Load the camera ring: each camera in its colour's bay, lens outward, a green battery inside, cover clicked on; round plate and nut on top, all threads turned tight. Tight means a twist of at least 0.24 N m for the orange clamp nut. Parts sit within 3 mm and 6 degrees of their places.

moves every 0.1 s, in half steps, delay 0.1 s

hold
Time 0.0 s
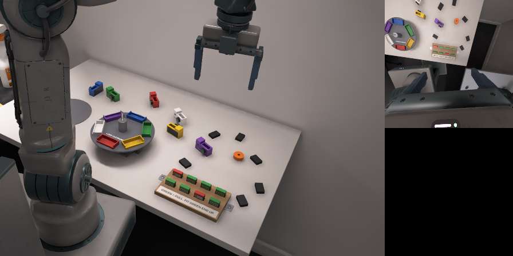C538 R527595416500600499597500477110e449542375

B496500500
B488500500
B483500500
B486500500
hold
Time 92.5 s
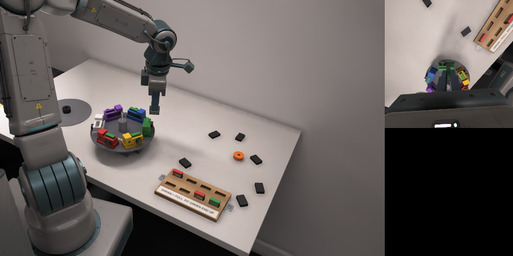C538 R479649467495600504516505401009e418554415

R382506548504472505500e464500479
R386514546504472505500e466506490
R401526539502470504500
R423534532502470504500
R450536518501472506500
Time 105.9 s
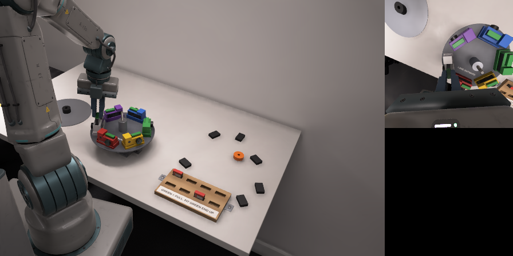C538 R441660464492600495599509505009e425547401

hold
hold
R500482500
R496468500
R471476498
R441500496e482500491
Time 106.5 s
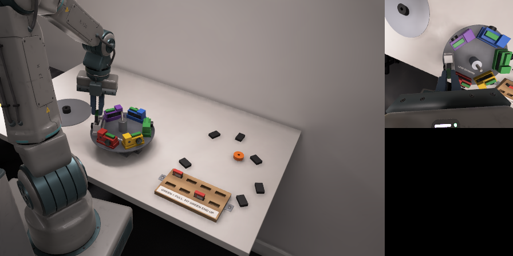C538 R439656464491600496599509505009e427545398

R411532495499500497500
R394554494500500496500
R389570496502500494500
R394574494502500494500
R418576495502500494500
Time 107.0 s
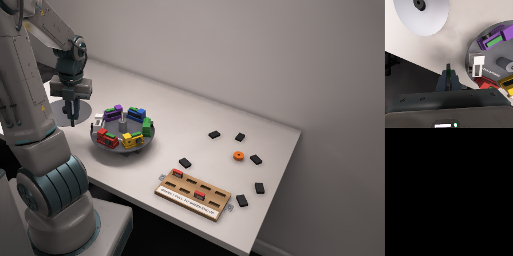C538 R414669463496600496600504505009e412550402

R448574496502500494500
R477560499502500494500e449532524
R493540500502500494500
R498520499
R500508500
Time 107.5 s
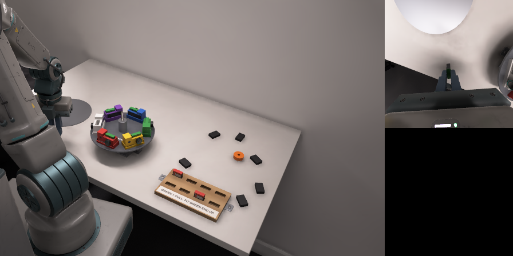C538 R407682463501600497600499506009e401557407

R502502501
hold
hold
R499506502489500498500
R500514504478500498500
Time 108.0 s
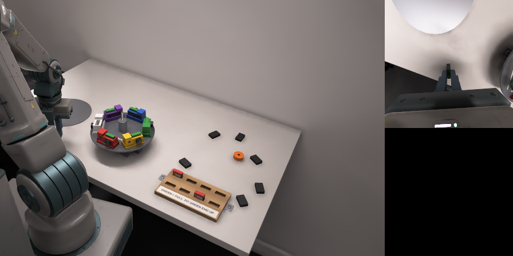C538 R407683463501600495600499506009e400558408

R500518504481500497500
R501514503
R499508497
R499508497
hold
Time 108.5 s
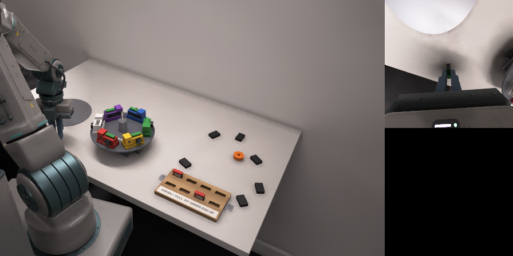C538 R407685464502599487600498505009e398561413

R499508497499500502514
hold
hold
hold
hold
hold
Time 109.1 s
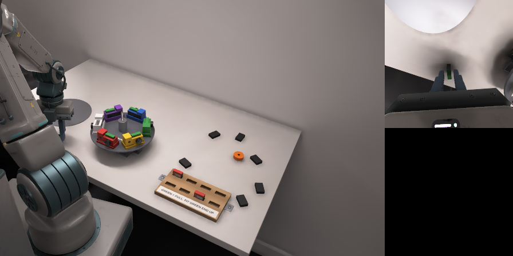C538 R407686463502599486600499505023e398561414

R502498501510500499500
R502498501519500500500
R502498501521500501500
R502498501515500502500
R500498500509500501500
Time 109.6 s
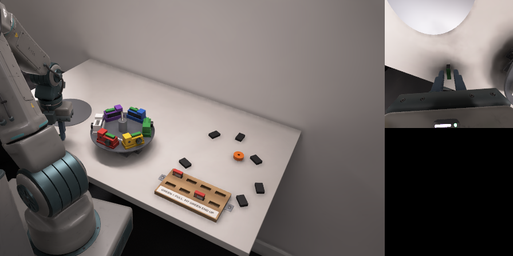C538 R407686464501600498600499506023e400558410

R500498500
hold
R500500500500500500477
hold
R501500498
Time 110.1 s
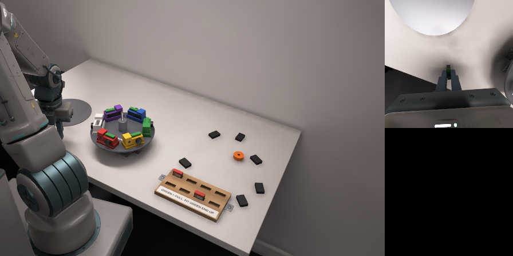C538 R407686464501600500600499506009e400558409

hold
hold
R500500500
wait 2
R502484501
R506464499
R520440498
R537424495
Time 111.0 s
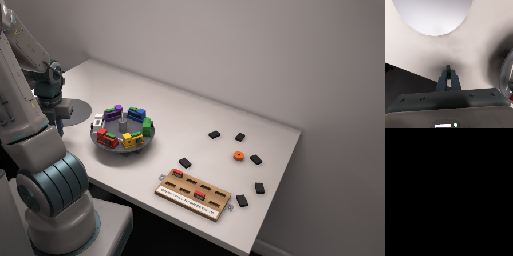C538 R409679464501600500600499506009e404555405

R558414494e561460449
R577410490e573460449
R592416490e582464453
R599428490e583470458
R596452490
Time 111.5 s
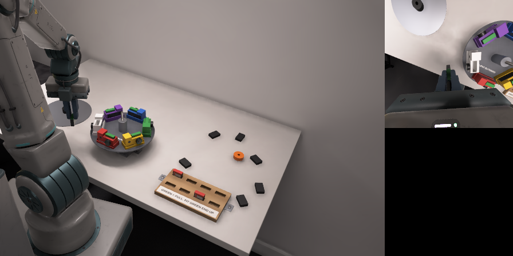C538 R428658461501600500600499506009e423545392

R585476490
R558502494498500499500
R530518498
R509520501500500500500
R502512501
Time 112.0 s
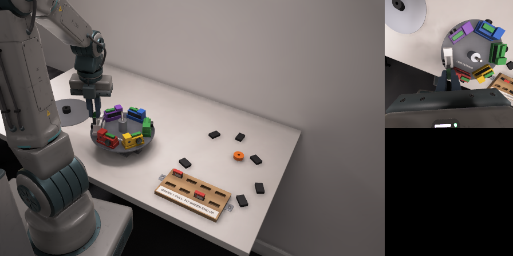C538 R440658460501600499600499506009e427544392

hold
R500502500
hold
hold
hold
R501506498500500496500
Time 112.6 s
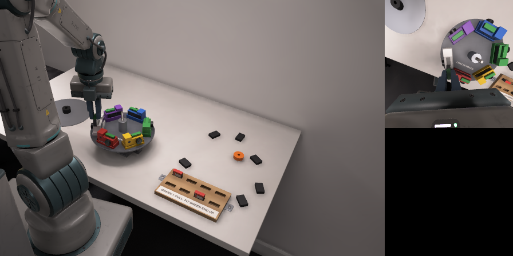C538 R440659460500600500600500506009e427544393

R501510498500500493500
R501514498
R500512500
R502512501
hold
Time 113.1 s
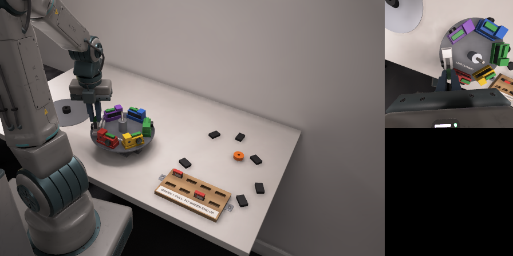C538 R441661459504600499600496505009e424545395

R500500500
R500492500
R500488507495500504500
R499486516491500511500
R502490520487500513500
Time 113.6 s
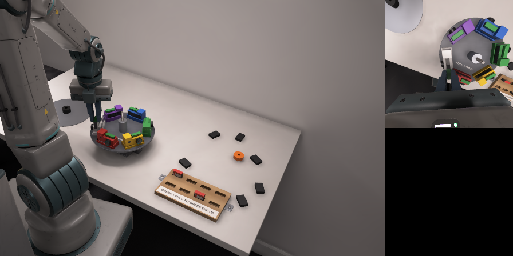C538 R441660461501600497600500506009e424546396

R501490517490500512500
R500492512493500507500
R500496507497500505500
hold
hold
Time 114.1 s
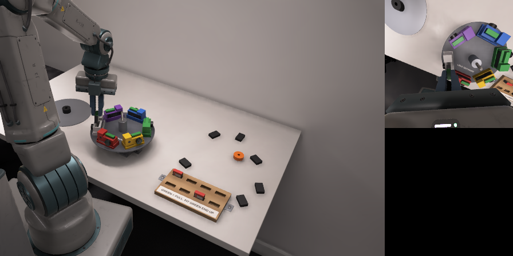C538 R441658464494599491600507505009e422547402

hold
hold
R500508500499500502500
R499516502498498503500
R499518502
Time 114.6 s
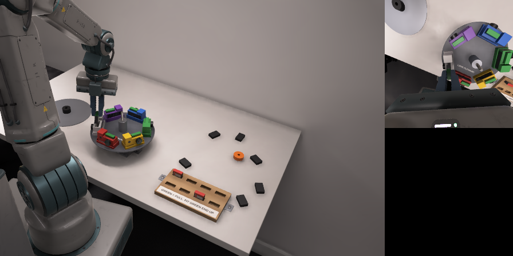C538 R441660463493599490600508506009e422548403

R499512502
R502506501
R503506502504500498500
R500510500512502489500
R496514495519502481500
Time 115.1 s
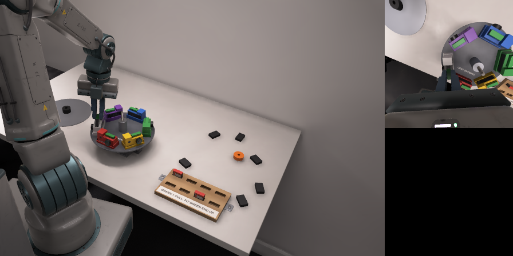C538 R441662464495600493600505506009e421548403

R495510497515500484500
R498506499
hold
hold
R501512498
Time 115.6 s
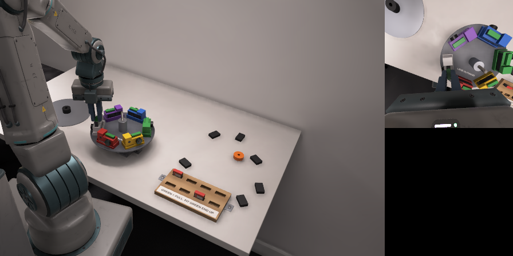C538 R440663463502600500600498506009e421547399

R501520498
R501528498e482512521
R501530498
R500528500
R500528500
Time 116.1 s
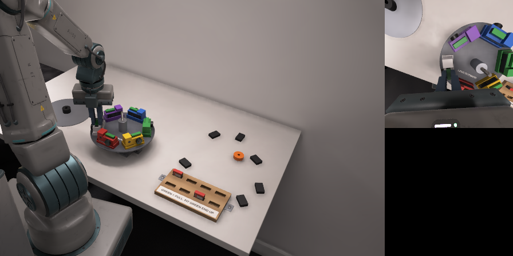C538 R440667463502600500600498506009e418548403

hold
hold
R500520500
R501510498
R501504498
R501500498500500500512
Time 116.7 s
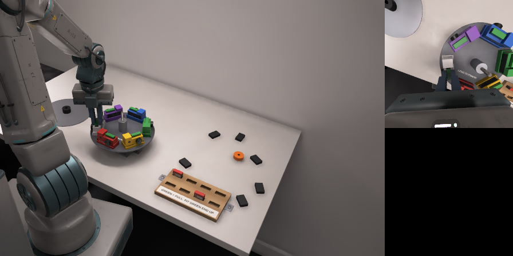C538 R440667463502600500600498506009e419548402

R500498500
R500498500
hold
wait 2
R507486497
R515472491500498500500
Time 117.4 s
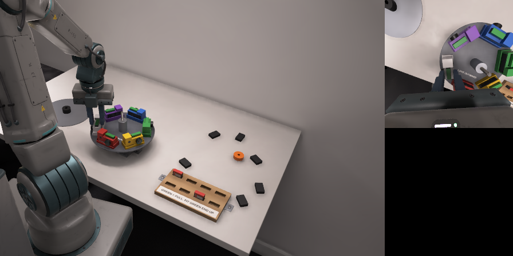C538 R441666463502600500600498506021e419548401

R540464478500490500500
R566468464499484502518
R588474452499480502500
R601478446500478500500
R609488448500478500500
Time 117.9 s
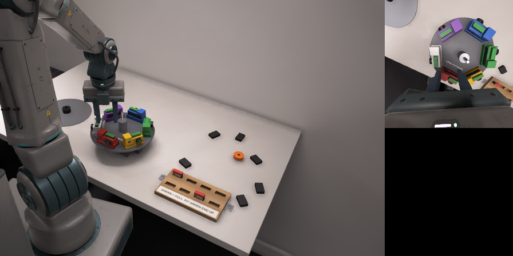C538 R457658453501600500598499519039e435543390

R612498458500478500500
R614514470498478499500
R615524483498478499500
R613538498498478499500
R612548507500478500500
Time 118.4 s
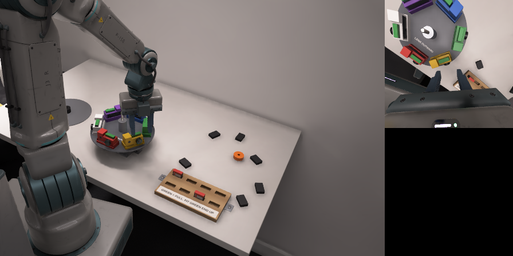C538 R483661446501600499593500536039e438545400

R608560512500478500500e536546618
R602566515501478498500e554550608
R584572513501476498500e562550589
R566572509501476498500e564546567
R542564505500478500500e552538545
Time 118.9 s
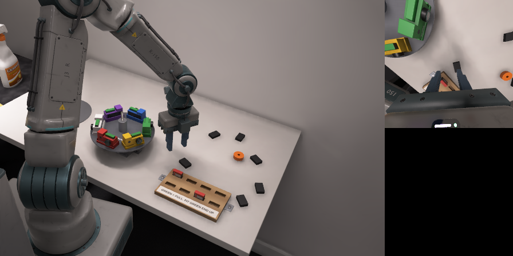C538 R507677448500600499585500553039e451557425

R520548506500480500500e537526528
R505526503502486501500e519512512
hold
hold
hold
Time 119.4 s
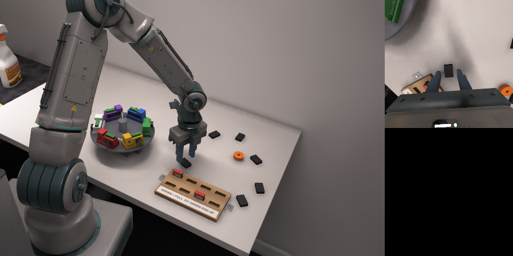C538 R511686449500600499578501563039e456561429

hold
R501516498499500497500
R501532498
R501532498
R501518498
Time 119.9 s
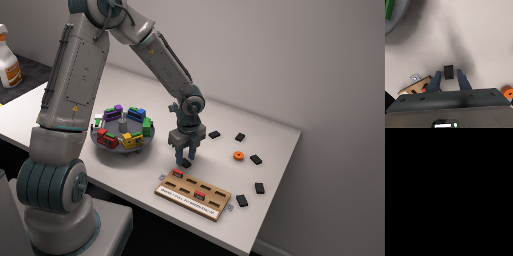C538 R511690449501600499578500563039e458563431

hold
hold
hold
R500500500500500500475
hold
hold
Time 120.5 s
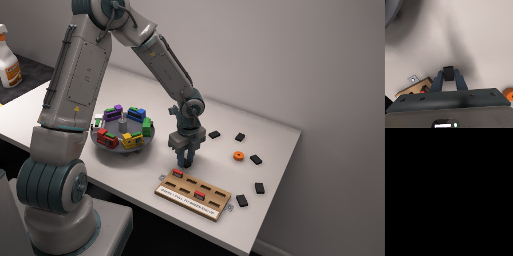C538 R511691449501600499578500563023e458563431

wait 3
R499482502
R495464504500502500500
R484440511500512500500
R470426517499524502500
R459416524499528502500e434468465
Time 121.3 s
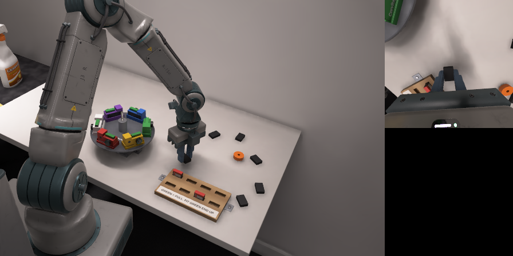C538 R509682450501600499581500559023e452558426

R451416528500530500500
R445422534500530500500
R440430538500530500500
R432446544499528502500
R424462549499528502500e448496486
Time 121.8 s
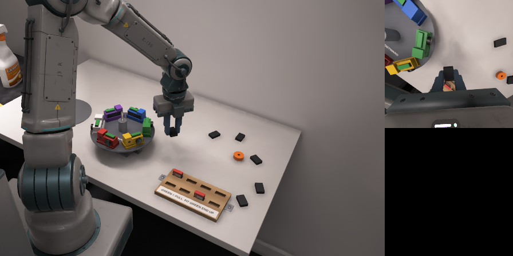C538 R494662460501600499594500534023e437552417

R421486549500530500500
R426506545500530500500
R448518533500530500500
R467518522500528500500
R486514510500518500500
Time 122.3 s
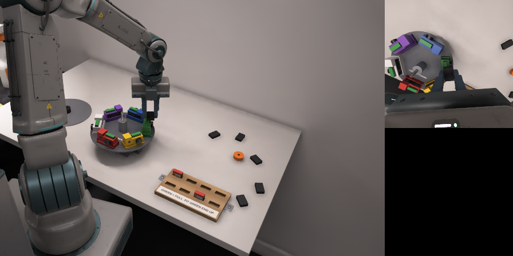C538 R480662470501600499599499511023e426554419

R493510503
hold
R500502500
hold
hold
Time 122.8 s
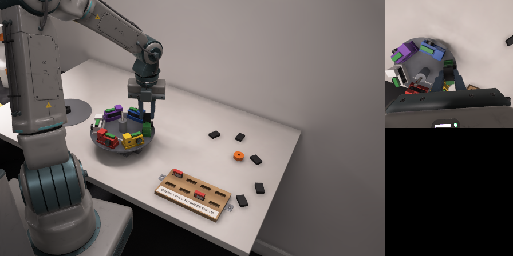C538 R478663470501600499600499506023e426555420

hold
R501502498
R503504499
R503508499500502500500
R500510500
R500512500
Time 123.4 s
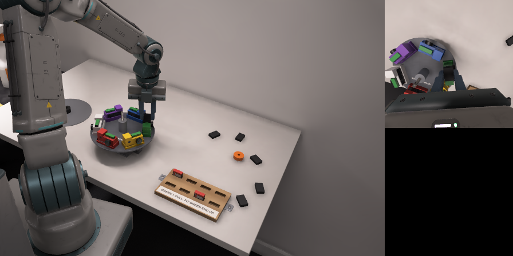C538 R479665470501600499600499505023e426555421

R500514500
R500518500
R500522500
R500524500
R500530500
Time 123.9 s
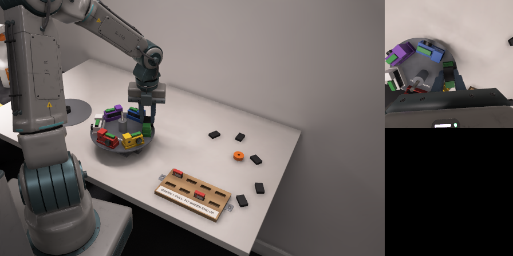C538 R479667470501600499600499505023e427556423

R500532500
R500530500
R500516500
R500502500e494502498
R498494499
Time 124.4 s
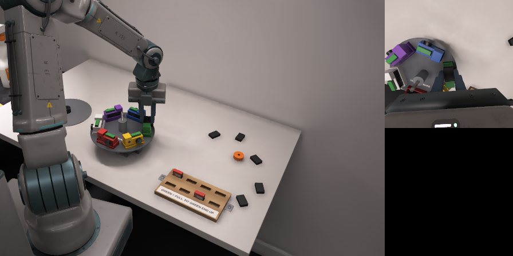C538 R479667470501600499600499505023e426556422

R500490500
R501490498
hold
R500498500
hold
R500498500
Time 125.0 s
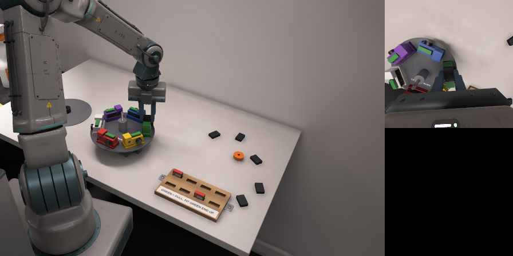C538 R479665470501600499600499505023e426556421

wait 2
R500504500
R500508500
R500508500
R500506500500500500512
R500502500
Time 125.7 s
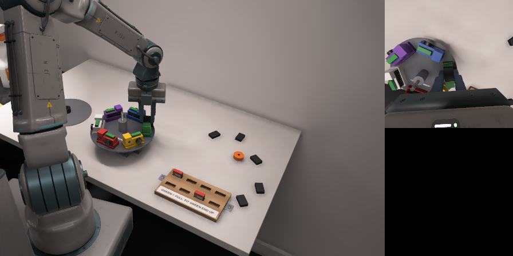C538 R479667470501600499600499505036e426556422

hold
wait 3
R502484501
R509468501500502500500
R534462510500514500500
R565470520500530500504
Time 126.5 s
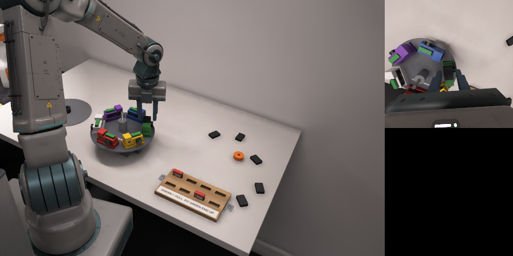C538 R481662471501600499600499502035e427555421

R591490532500538500500e526536564
R602506534500540500500
R606522534500540500500
R606530534500540500500
R602538534502540501500
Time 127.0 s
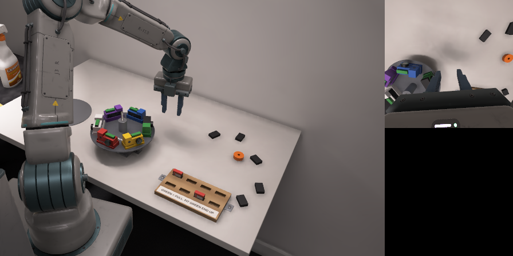C538 R506663479500600498595499468039e438567438

R600542533503540499500e563570564
R597548531501540498500
R594554531501540498500
R583560529501538498500
R572562525501538498500
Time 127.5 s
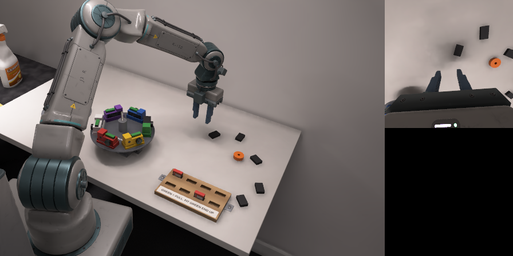C538 R528675486500600499580499440039e455585452

R547556516500540500500
R525544509502538501500
R510524504503524499500
hold
hold
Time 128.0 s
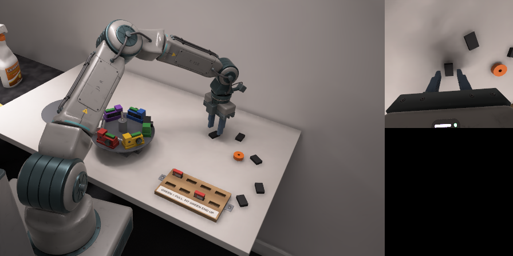C538 R537686488500600499560499420039e462594456

R500500500
hold
R500510500
R500526500e498518511
R500532500e500522512
R500524500e500514507
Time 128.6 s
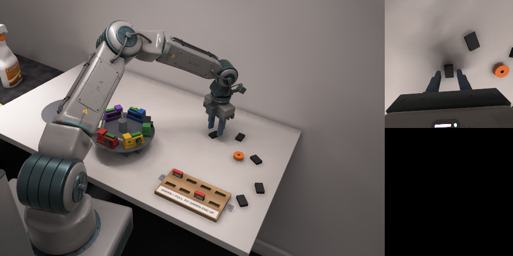C538 R537689488500600499560499420039e462597457

R499510497e502504501
hold
hold
hold
R500500500500500500475
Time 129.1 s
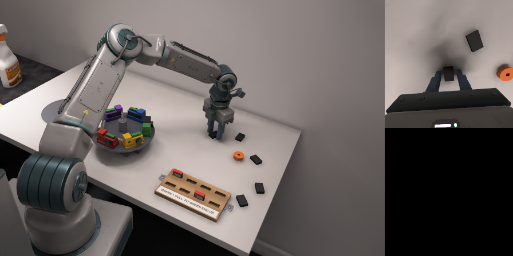C538 R537691488500600499560499420039e462597458

hold
hold
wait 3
R498484499
R495464497
R481442488500502500500
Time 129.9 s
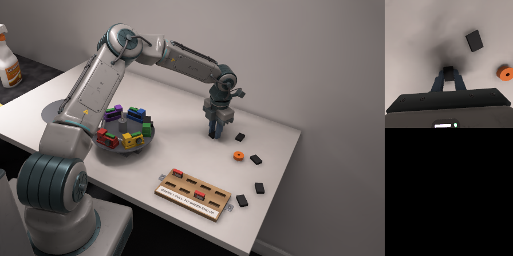C538 R537689488500600499560499420023e461595457

R462430478
R437428465500502500500
R420430454e419428463
R408440446497502501500
R404448446497504501500
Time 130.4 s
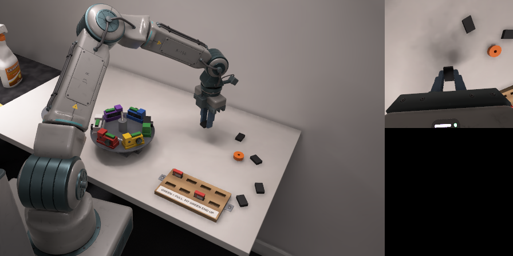C538 R523672481501600500559500419023e445579449

R401454444
R400460441e418436431
R398466440499502502500e420442428
R396472441e423448420
R397478439499504502500e427452413
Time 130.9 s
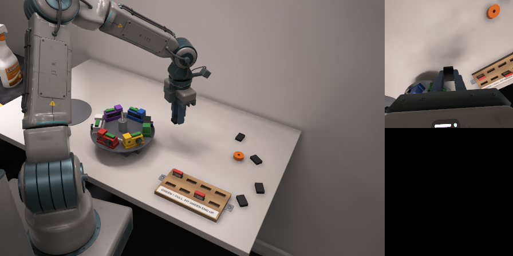C538 R498662467501600500557499418023e424563431

R397484439e431458411
R407496445
R420508454498502499500
R446516470
R470520483500502500500
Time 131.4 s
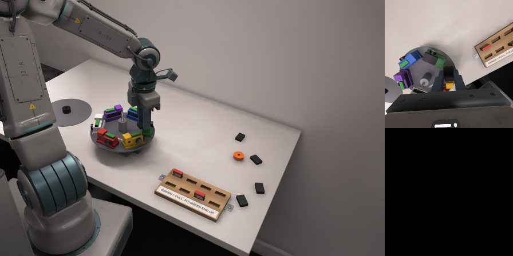C538 R475660454501600500555499417023e410555413

R488516492
R497512498
hold
hold
hold
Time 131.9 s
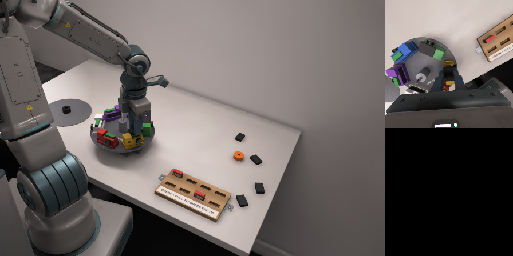C538 R472663452501600500555499416023e410555413

hold
R503502499500502500500
hold
R503506499
R501510498498500499500
R501512498
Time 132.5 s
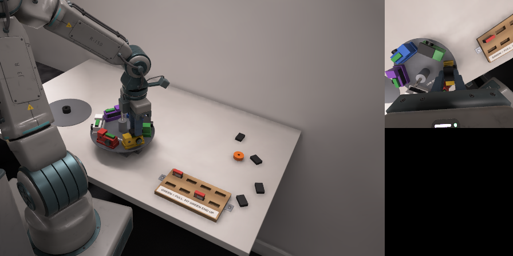C538 R472664452501600500554499416023e410556414

R500514500
R500518500
R500522500
R500524500
R500530500
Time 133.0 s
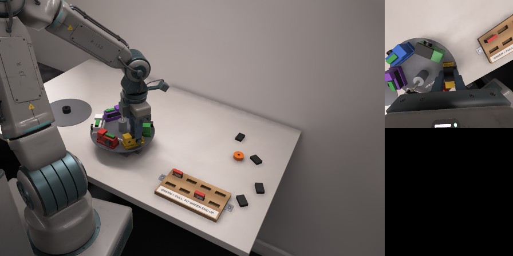C538 R472667452501600500554499416023e411556416

R500532500
R500530500
R500516500
R500502500e492504497
R500494500e492502495
